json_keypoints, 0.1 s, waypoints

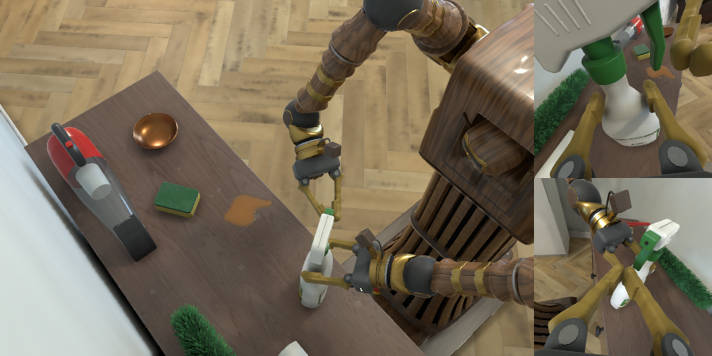R 467 -117 1004, 36 86 -37, 92 -38 0, 0. L 533 -84 954, 50 -80 -35, -85 -53 0, 62. Camera 831 174 1919, -30 -41 -86, -78 63 -3
{"right": {"points": [424.0, -220.1, 1049.5, 457.5, -113.6, 1004.5, 475.9, -121.2, 1004.5]}, "left": {"points": [473.6, 11.1, 995.2, 498.4, -106.1, 953.7, 567.8, -62.7, 953.3]}}

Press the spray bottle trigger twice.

{"right": {"points": [432.5, -216.3, 1048.8, 465.7, -109.6, 1003.8, 484.2, -117.2, 1003.8]}, "left": {"points": [472.5, 11.0, 993.8, 504.1, -102.3, 953.1, 560.3, -67.1, 952.8]}}
